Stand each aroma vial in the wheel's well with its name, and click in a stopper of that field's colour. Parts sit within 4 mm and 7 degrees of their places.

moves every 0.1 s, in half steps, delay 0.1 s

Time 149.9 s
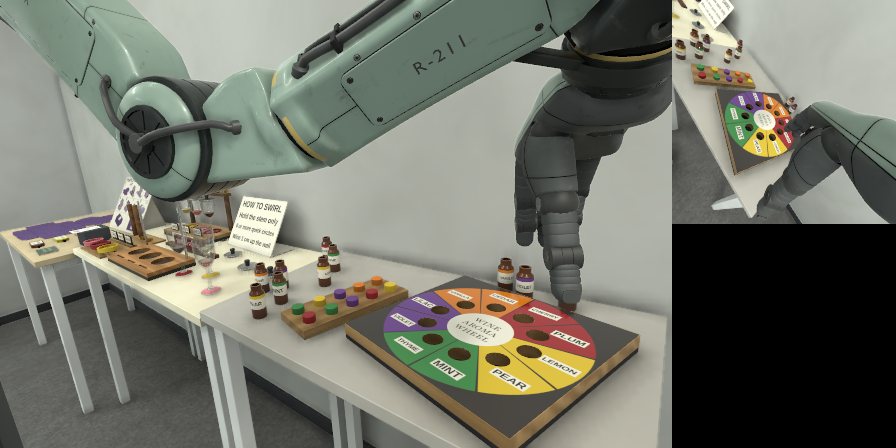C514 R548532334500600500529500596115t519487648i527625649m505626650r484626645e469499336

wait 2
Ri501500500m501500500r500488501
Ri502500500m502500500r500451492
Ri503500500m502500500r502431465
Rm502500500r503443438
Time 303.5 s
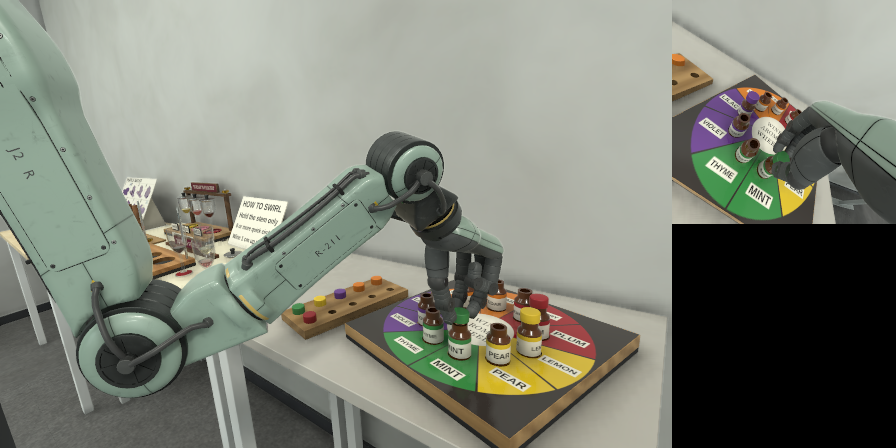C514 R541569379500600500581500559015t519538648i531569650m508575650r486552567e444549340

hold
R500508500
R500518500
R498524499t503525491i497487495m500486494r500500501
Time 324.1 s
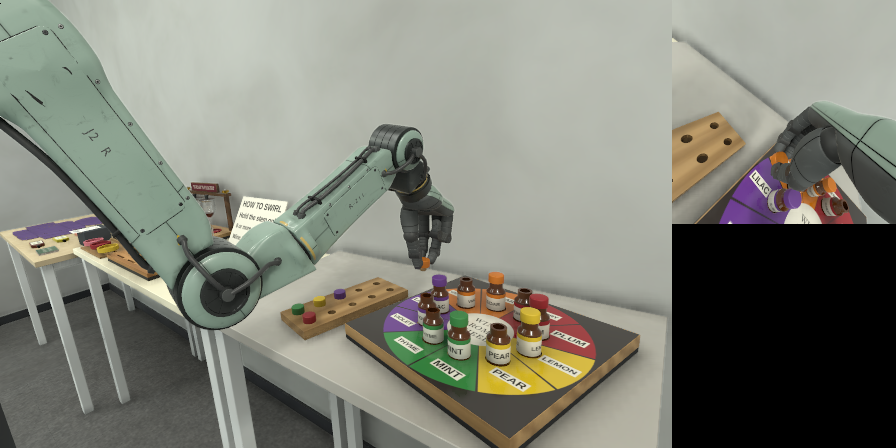C514 R542565429499600501564500576016t520535648i531570650m509571650r486552567e460542359

R569490454498514499500
R542506473498508499500
R516516490498504499500
R501516498
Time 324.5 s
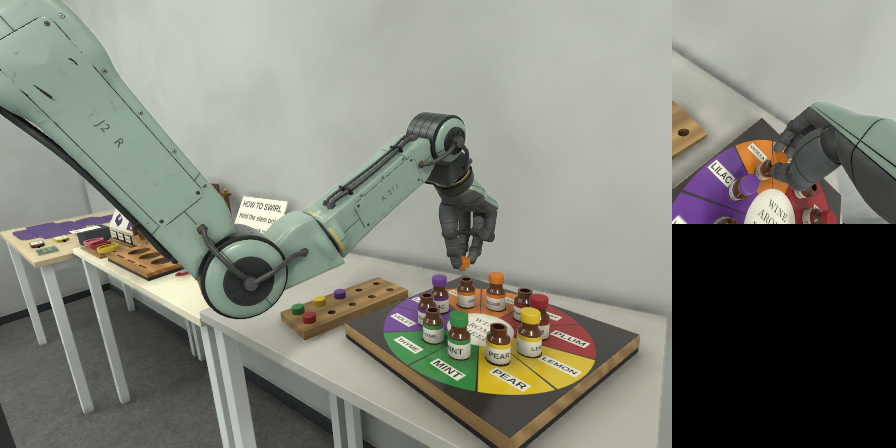C514 R557563419499600500571500570016t520535648i531570650m509571650r486552567e468539358

R499510502
hold
R500502500
hold
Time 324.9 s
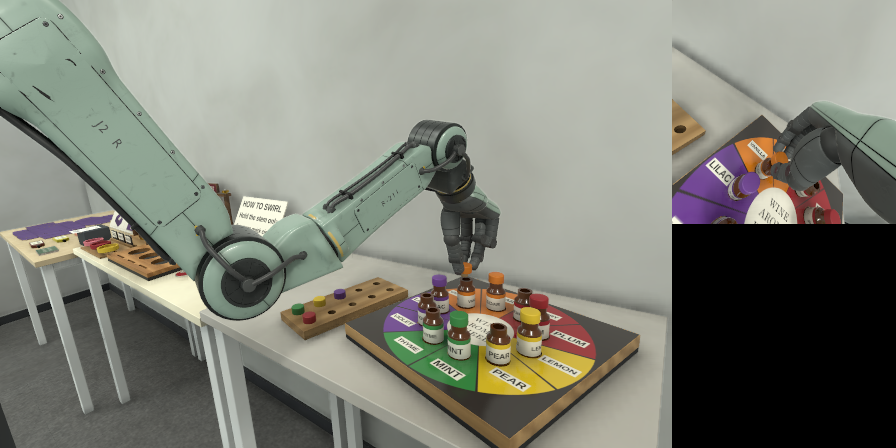C514 R557566419500600500572500569016t520535648i531570650m509571650r486552567e467539358

hold
hold
R501506498
R505512497
R504516498
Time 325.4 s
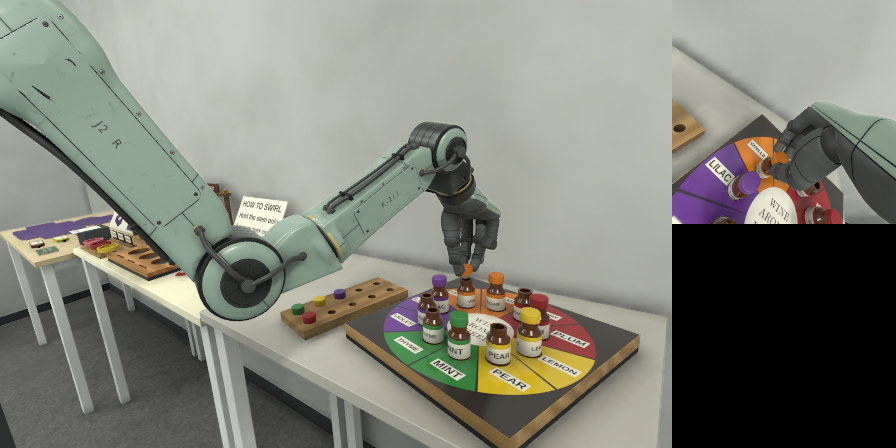C514 R557567419500600500572500569016t520535648i531570650m509571650r486552567e467539357

R503514500
R500510500i497485494m498482491
hold
hold
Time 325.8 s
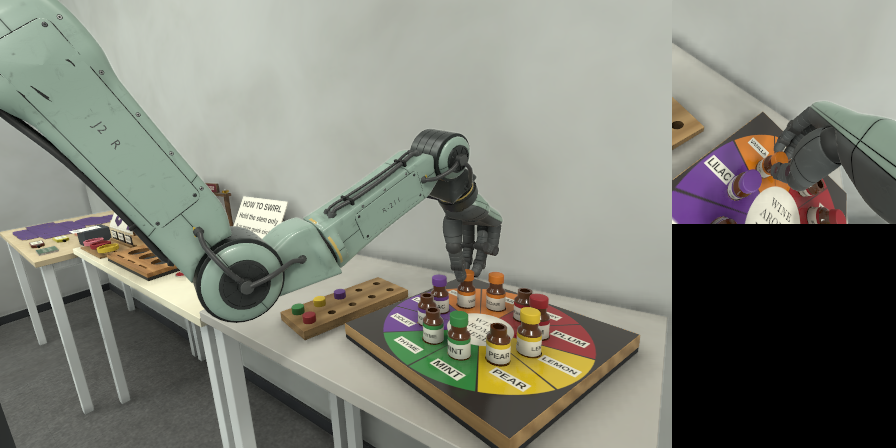C514 R558569419500600500572500569016t520535648i531570650m508571650r486552567e467539357

R500510500
R498518499
R498526499
R498534499
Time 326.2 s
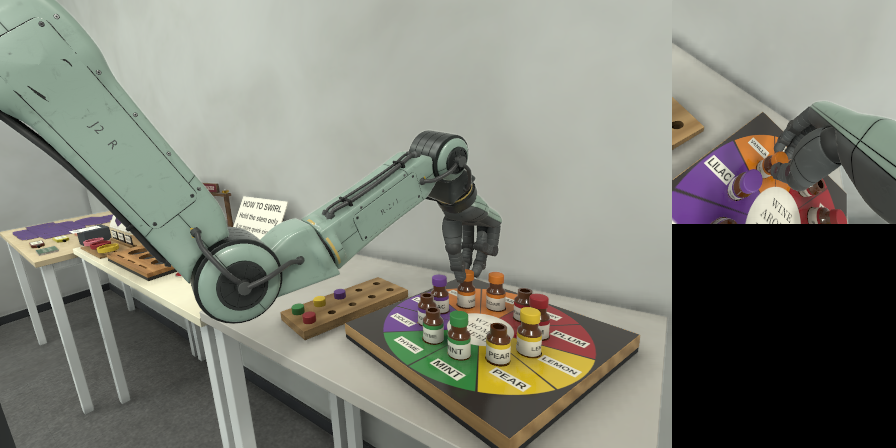C514 R558570419501600500572499569016t520535648i530570650m508571649r486552567e466539357

R498534499i497484494m499484493
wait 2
R501526498
R501518498
R501506498
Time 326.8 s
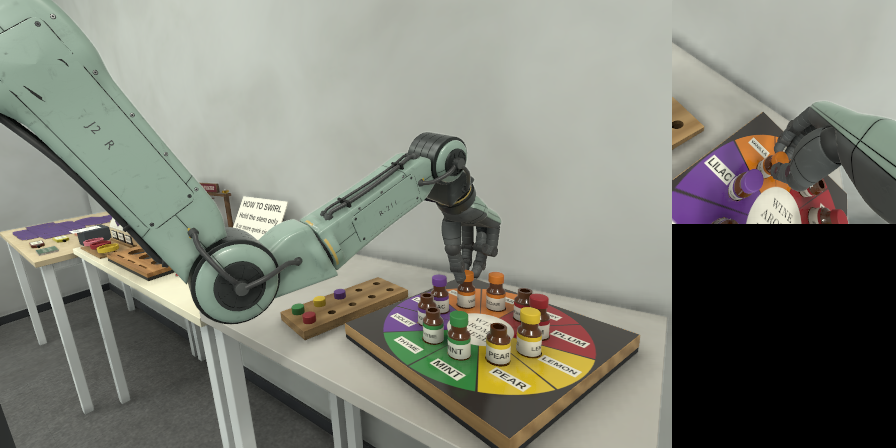C514 R558570419501600500572499570016t520535648i530570650m508571649r486552567e466540357

R501492498
R500486500
R500484500
R498488499
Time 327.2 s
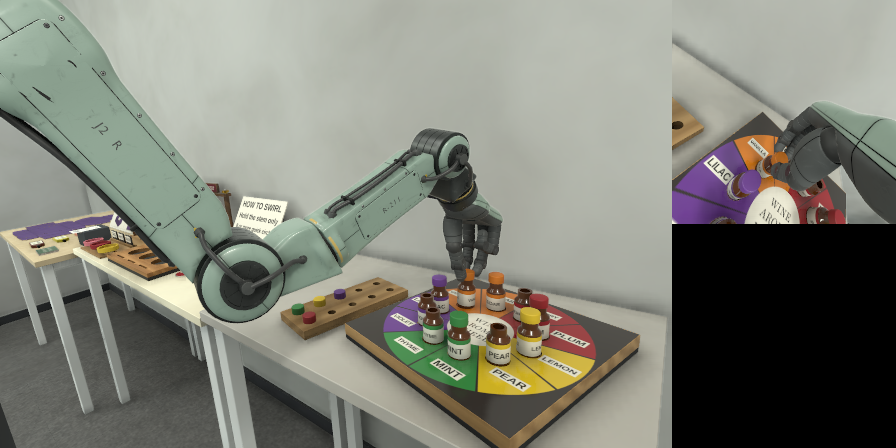C514 R558568419500600500572500569016t520535648i530570650m508571650r486552567e467539357

R500492500
hold
hold
hold
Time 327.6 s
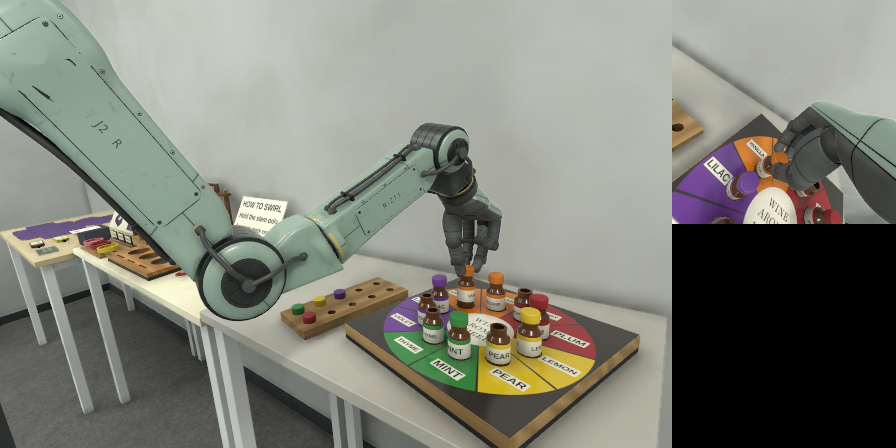C514 R558567419500600500572500569016t520535648i530570650m508571650r486552567e467539358

hold
hold
R500510500t502526491i498487495m499487494
R500518500t501509498i499496499m500495498
